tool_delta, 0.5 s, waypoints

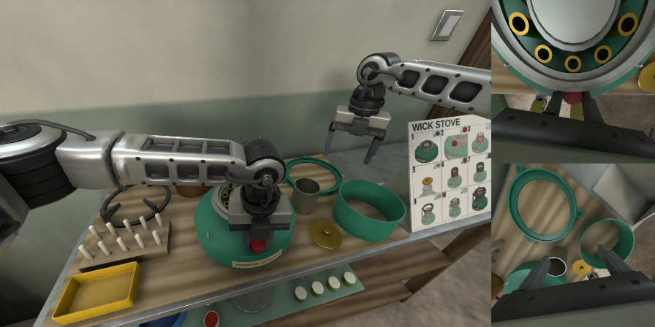R 274 270 427, 0 100 0, 89 0 -45, 90. L 25 372 231, 0 100 0, 100 0 3, 33. Base. Camera 454, 0 58 82, 100 0 0

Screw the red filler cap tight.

R500500500 L501499500500500511515 B500500500
